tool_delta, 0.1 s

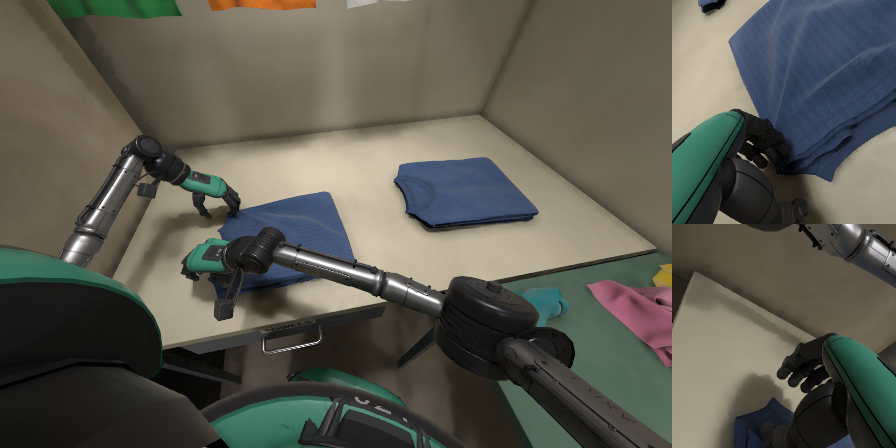R -293 460 229, -34 94 8, -92 -35 19, 46, tips 15 16 124, 21 78 125, 4 78 125, -13 78 121, -28 80 110. L -342 465 433, -13 99 -3, -95 -13 -27, 47, tips 15 -16 124, 21 -78 125, 4 -78 125, -12 -78 121, -27 -80 109. Base. Head 17 46. Camera 1340, -2 77 64, 100 2 0

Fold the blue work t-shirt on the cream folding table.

R501509494495499502501t500500500i500500500m500500500r500500500l500500500 L499510494499501497499t500500500i500500500m500501500r500500500l500500500 B500500500 E500500
